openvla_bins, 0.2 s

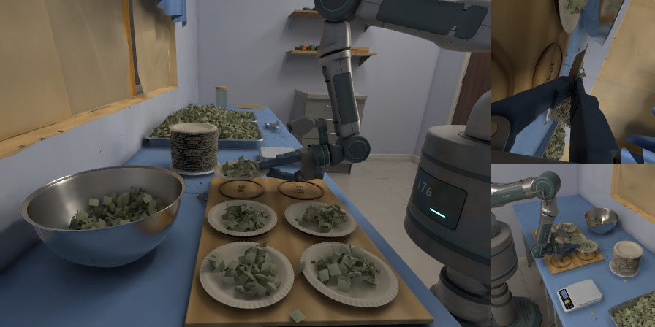R 50 11 751, -98 21 -2, -19 -92 -35, 2. Base. Camera 342, 3 -94 -33

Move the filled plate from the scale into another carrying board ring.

123 143 133 129 134 113 0 128 128 128
